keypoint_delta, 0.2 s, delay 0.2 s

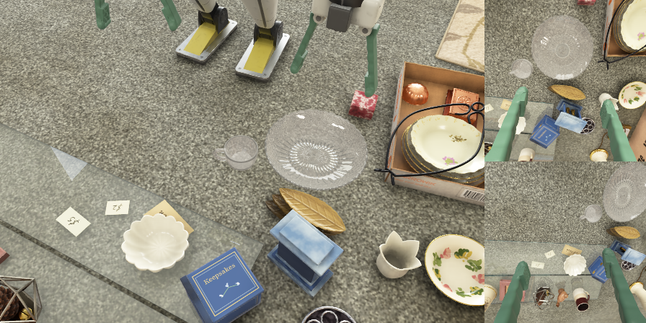R -191 423 633, 8 99 -15, 97 -11 -20, 124. L 158 483 552, 0 100 -5, 88 -3 -47, 124. Camera 810, -1 80 60, 100 1 0

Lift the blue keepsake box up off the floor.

R495500492527503434529478505 L465495460491496476502503494
